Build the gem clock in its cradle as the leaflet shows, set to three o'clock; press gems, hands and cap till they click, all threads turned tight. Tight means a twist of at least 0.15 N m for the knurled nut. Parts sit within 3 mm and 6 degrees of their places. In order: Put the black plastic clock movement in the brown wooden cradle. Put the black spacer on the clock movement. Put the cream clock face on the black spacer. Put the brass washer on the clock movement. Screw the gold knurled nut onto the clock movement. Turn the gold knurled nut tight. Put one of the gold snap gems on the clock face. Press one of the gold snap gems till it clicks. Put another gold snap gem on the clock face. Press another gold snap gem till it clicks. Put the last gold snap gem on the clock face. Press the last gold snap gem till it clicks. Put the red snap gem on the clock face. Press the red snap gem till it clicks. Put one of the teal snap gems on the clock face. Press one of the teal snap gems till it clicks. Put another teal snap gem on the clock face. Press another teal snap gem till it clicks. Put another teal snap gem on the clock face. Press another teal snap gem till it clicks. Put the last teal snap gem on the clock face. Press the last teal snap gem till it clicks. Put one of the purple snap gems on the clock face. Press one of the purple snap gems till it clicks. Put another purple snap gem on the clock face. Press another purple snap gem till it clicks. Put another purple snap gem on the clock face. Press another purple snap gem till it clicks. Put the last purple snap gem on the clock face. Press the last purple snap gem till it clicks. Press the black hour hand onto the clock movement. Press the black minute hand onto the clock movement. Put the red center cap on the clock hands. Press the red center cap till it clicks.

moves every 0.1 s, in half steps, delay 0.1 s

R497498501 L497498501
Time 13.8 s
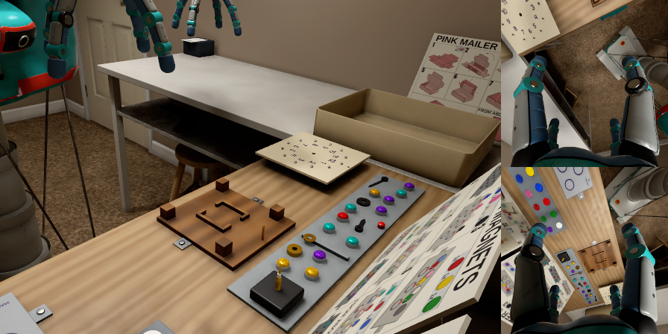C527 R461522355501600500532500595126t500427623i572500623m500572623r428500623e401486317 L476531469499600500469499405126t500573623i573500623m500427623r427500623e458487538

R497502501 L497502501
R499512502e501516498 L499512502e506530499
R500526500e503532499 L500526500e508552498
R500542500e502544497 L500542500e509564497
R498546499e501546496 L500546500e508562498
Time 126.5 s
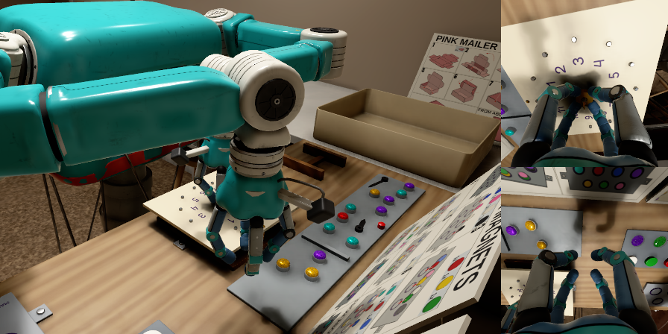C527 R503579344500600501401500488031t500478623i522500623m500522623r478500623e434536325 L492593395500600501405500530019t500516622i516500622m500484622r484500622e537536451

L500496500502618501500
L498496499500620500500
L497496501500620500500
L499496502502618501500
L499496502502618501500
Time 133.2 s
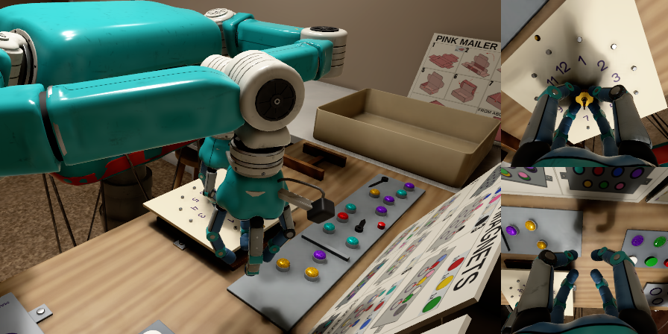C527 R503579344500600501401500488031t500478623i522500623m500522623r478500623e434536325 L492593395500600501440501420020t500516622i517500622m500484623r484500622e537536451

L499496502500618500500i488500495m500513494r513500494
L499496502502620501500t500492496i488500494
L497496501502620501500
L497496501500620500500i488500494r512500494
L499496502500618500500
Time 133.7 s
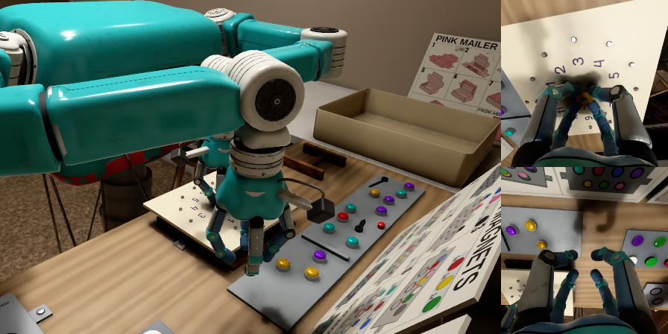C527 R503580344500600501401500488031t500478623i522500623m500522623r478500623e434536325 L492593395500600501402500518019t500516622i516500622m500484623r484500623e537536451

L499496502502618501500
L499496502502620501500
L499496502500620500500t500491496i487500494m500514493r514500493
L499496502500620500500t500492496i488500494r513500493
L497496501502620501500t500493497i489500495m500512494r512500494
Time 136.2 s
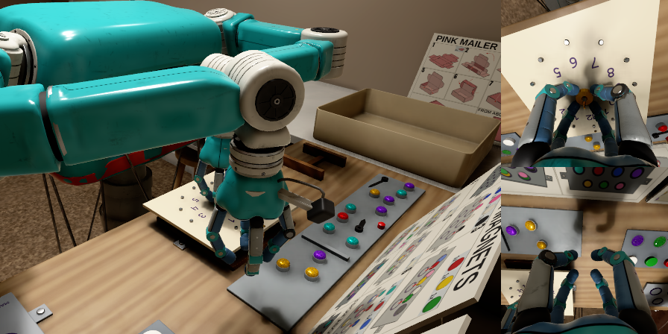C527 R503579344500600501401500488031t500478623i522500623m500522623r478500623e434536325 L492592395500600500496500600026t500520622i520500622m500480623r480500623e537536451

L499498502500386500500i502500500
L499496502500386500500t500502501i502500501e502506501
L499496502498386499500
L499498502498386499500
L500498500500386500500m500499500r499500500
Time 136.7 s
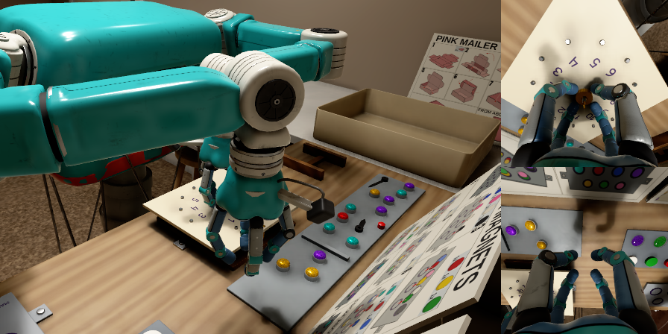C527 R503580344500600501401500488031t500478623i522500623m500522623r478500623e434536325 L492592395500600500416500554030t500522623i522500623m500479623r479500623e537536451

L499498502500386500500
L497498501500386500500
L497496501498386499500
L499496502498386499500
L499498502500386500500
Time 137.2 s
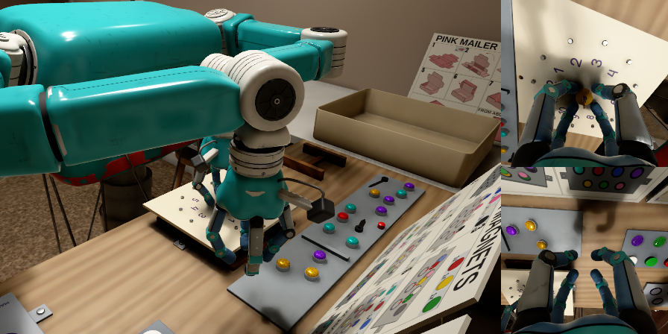C527 R503579344500600501401500488031t500478623i522500623m500522623r478500623e434536325 L492592395500600500419500442031t500522623i522500623m500478623r478500623e537536451

L499498502500386500500
L499498502500386500500
L499496502498388499500
L499496502499386497500
L500498500500386500500
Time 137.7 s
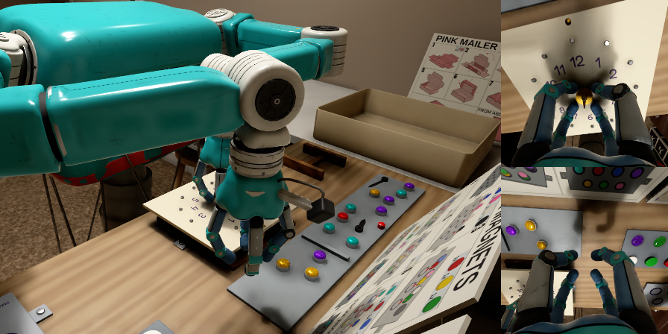C527 R503579344500600501401500488031t500478623i522500623m500522623r478500623e434536325 L492592395500600500501500400031t500522623i522500623m500478623r478500623e537535451

L498498499500386500500
L499498502500386500500
L499496502498386499500
L499498502498384499500
L497500501500394500500e500504500
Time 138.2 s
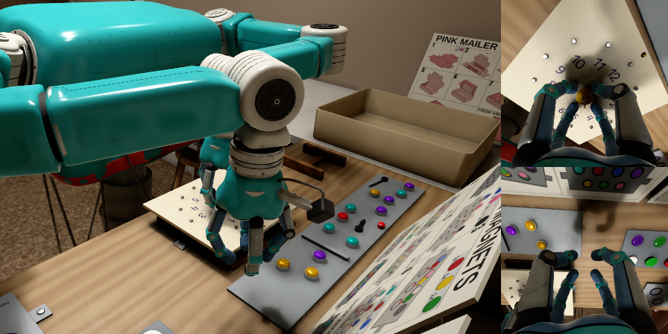C527 R503579344500600501401500488031t500478623i522500623m500522623r478500623e434536325 L492592395500600500588500453031t500522623i522500623m500478623r478500623e537534451

L497500501500434500500
L500498500500476500500
hold
hold
L499498502500504500500t500495500i496500500m500503500r503500500
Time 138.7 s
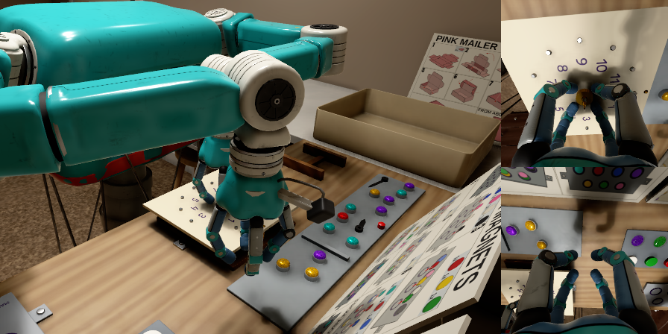C527 R503579344500600501401500488031t500478623i522500623m500522623r478500623e434536325 L492593395500600500600500502031t500522623i522500623m500478623r478500623e537535451

L499498502500508500500t500494500i495500500m500504500r504500500
L499498502500516500500i495500500
L497496501500526500500t500497500i496500500m500504500r504500500
L497498501500556500500t500497499i497500499m500502499r502500499
L497498501500584500500t500493497i492500496m500507497r507500497
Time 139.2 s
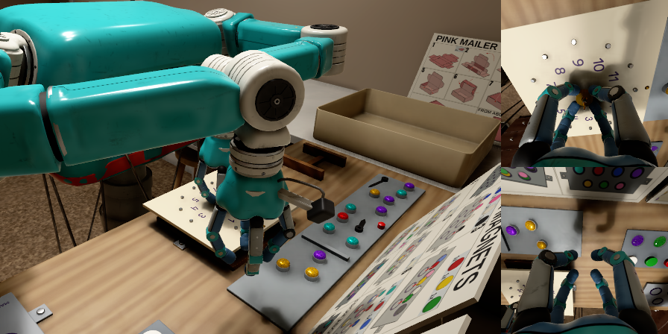C527 R503580344500600501401500488031t500478623i522500623m500522623r478500623e434536325 L492593395500600500599500485023t500517624i518500624m500482623r481500623e537535451

L499498502500598500500t500490495i487500493m500512494r513500494
L497498501500600500500i488500494r512500495
L497496501500602500500i489500495r511500495
L497496501500602500500
L498496503500600500500
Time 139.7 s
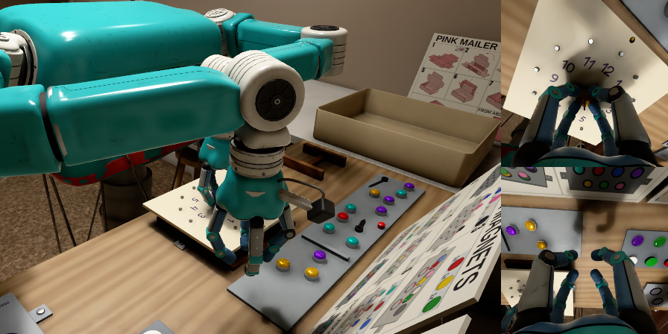C527 R503580344500600501401500488031t500478623i522500623m500522623r478500623e434536325 L492593395500600500556500417020t500516623i516500622m500483622r483500622e537535451

L498496503502600501500
L499498502502602501500
L497498501500600500500
L497496501500600500500
L499496502500598500500
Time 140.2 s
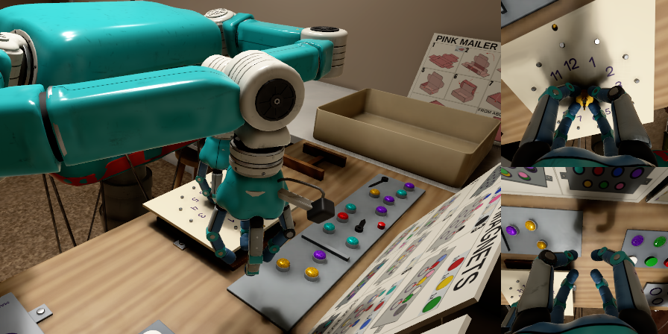C527 R503579344500600501401500488031t500478623i522500623m500522623r478500623e434536325 L492593395500600500465500406020t500516623i516500622m500483622r483500622e537536451

L499498502500584500500
L499496502500570500500
L499496502500562500500
L499498502500560500500
L499496502500560500500
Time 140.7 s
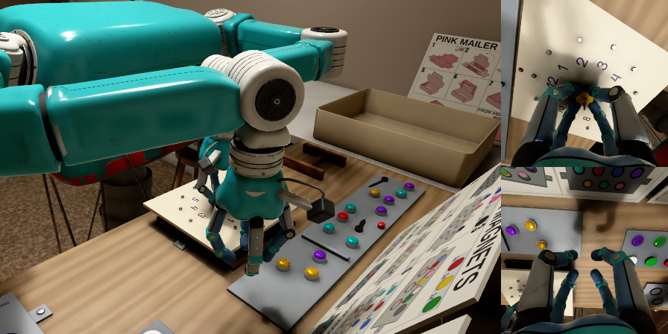C527 R503580344500600501401500488031t500478623i522500623m500522623r478500623e434536325 L492593395500600500411500455020t500516623i516500622m500483622r483500622e537536451

L499496502501560498500
L499496502501560498500
L499496502500562500500
L499498502500562500500
L501498503500558500500i489500494r512500494
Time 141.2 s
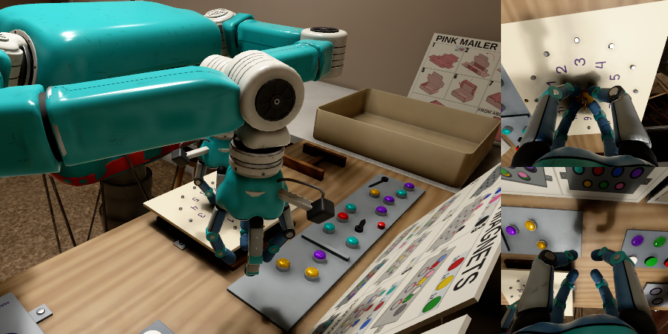C527 R503579344500600501401500488031t500478623i522500623m500522623r478500623e434536325 L492593395500600500400500510020t500516623i516500622m500482622r483500622e537536451

L501496503500544500500
L500496500500528500500
L500496500501520498500
L499496502501520498500t500491495i488500494m500512494r512500494
L499498502500522500500
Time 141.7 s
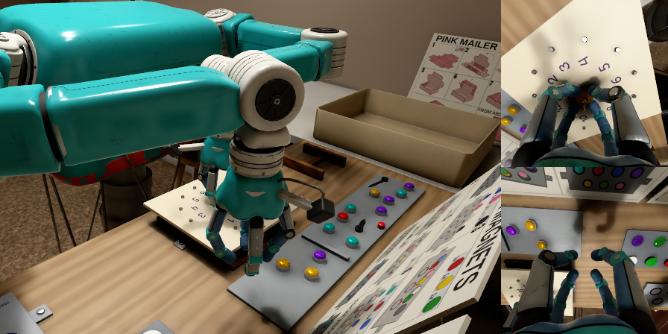C527 R503579344500600501401500488031t500478623i522500623m500522623r478500623e434536325 L492593395500600501411500546020t500516623i516500622m500483622r483500622e537536451

L499498502500522500500
L499496502500520500500t500490495i487500494m500513494r513500494
L499496502500520500500t500489495i485500493m500515493r514500493
L499496502500520500500t500489494i485500492m500515492
L499496502500520500500
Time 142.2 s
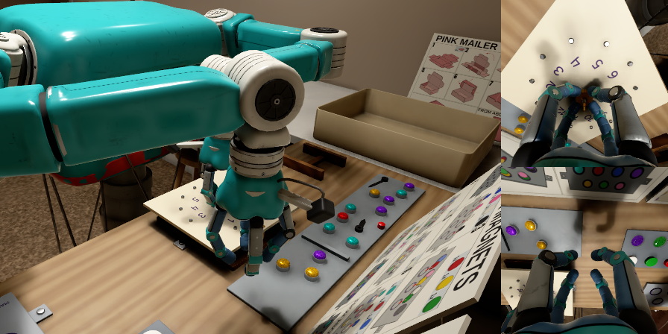C527 R503580344500600501401500488031t500478623i522500623m500522623r478500623e434536325 L492593395500600501420500561019t500516622i516500622m500483622r483500622e537536451

L499496502500522500500
L499496502500524500500
L499496502500538500500
L499496502500550500500
L500496500500542500500
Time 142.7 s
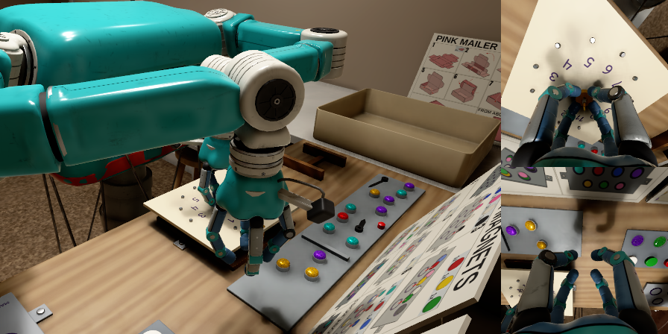C527 R503579344500600501401500488031t500478623i522500623m500522623r478500623e434536325 L492593395500600501437500578019t500515622i516500622m500483622r483500622e537536451

L500496500500528500500
L499498502500498500500
hold
hold
hold
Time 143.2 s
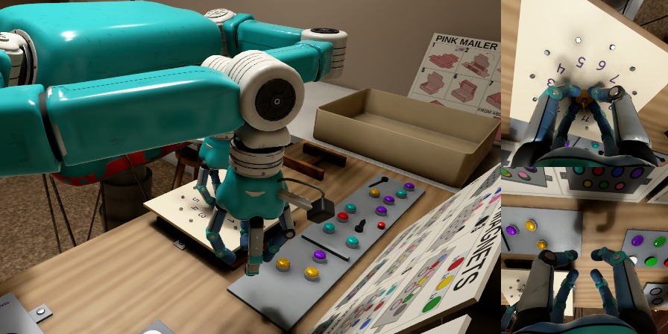C527 R503579344500600501401500488031t500478623i522500623m500522623r478500623e434536325 L492593395500600500450499587019t500515622i516500622m500483622r483500622e537536451

hold
Lt500491496i487500494m500513494r512500494
Lt500496498i495500498m500505498r505500498
Lt500501500i501500500m500499500r499500500
Lt500502500i502500500m500498500r498500500
Lt500503500i503500500m500497500r497500500
Lt500503500i503500500m500497500r497500500
Lt500503500
Lm500500499r499500500
L497496501i501500500m500501500
L497486501
L499472502t500501500i501500500m500500501
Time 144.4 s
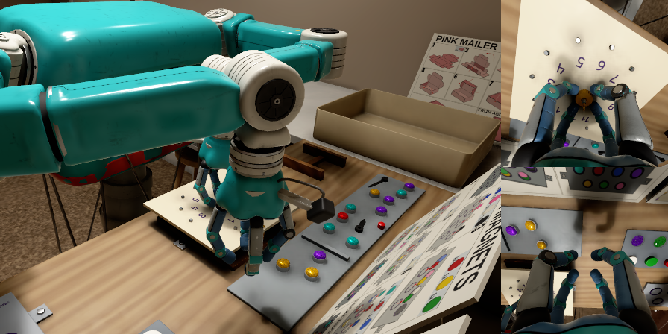C527 R503580344500600501401500488031t500478623i522500623m500522623r478500623e434536325 L492593395500600501450499587028t500520623i520500622m500480622r479500622e537536451

L507456505500498500500t500502500i502500500m500498500r499500500
L514444507500494500500m500498501r498500501
L539450515500486500500i502500501
L563472524500478500500m500498501r498500501
R506504512 L585492532500470500500
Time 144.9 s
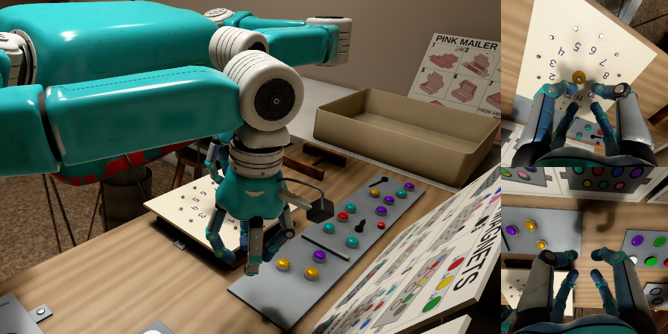C527 R503579344500600501401500488031t500478623i522500623m500522623r478500623e434536325 L498582397500600500444500583031t500522623i523500623m500478623r478500623e540531454

R516512523 L594506536500468500500
R529524542 L599514539500466500500t500501501
R543536561 L600518538500464500500
R549542570 L600518538499466497500
R547544569 L600516538499466497500
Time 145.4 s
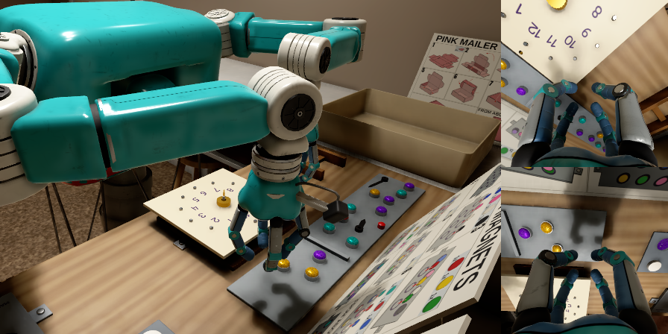C527 R511587355500600501401500488031t500478623i522500623m500522623r478500623e441539329 L525585407499600500421499561033t500523623i523500623m500477623r477500623e552532472

R534536553498500499500 L598516538500464500500
R520524534 L599518537500464500500
R510512514 L600518535500466500500
R502506504 L600518538500466500500
L594518536500466500500
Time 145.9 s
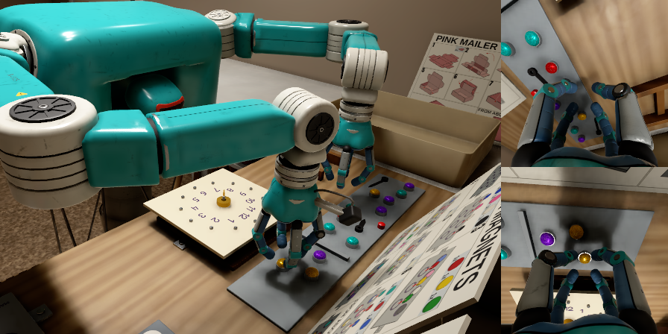C527 R518594364500600500401500488031t500478623i522500623m500522623r478500623e451544337 L553591417499600500405499532033t500523624i523500623m500477623r477500623e558535488

L585516532498468499500
R499496502 L562514523499476497500
L539510515501484498500
L517508507500492500500
hold
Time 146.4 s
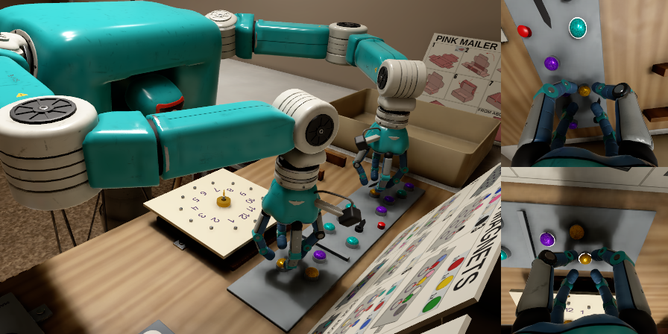C527 R518595364500600500401500488031t500478623i522500623m500522623r478500623e451544337 L570595423500600500400500509033t500523624i523500623m500477623r477500623e559538495

L499500502
hold
hold
R496504499
R493510500
R494514501
